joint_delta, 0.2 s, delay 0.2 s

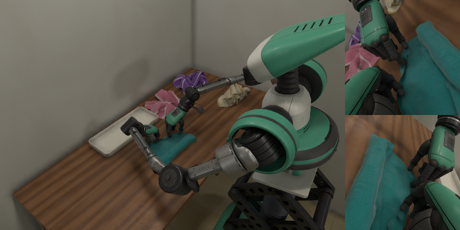R joints 69 35 -78 96 70 -49 -7, 506 6 797, 1 2 -100, 43 90 2, 23, tips 15 21 124, 15 74 125, 6 44 74, -10 40 66, -21 39 60. L joints 56 30 -45 72 86 -79 -70, 555 122 796, 3 -4 -100, 4 100 -4, 23, tips 15 -20 125, 15 -73 126, 6 -44 74, -10 -40 66, -22 -39 59. Torso joints 222. Base. Camera -70 814 1708, 46 -63 -62, -83 -56 -4

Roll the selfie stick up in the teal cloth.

R500500500499501500499500t500500500i500500500m499500500r500500500l501501500 L499496500495500502498488t500491500i500510500m500500501r500500500l500500500 B500500500
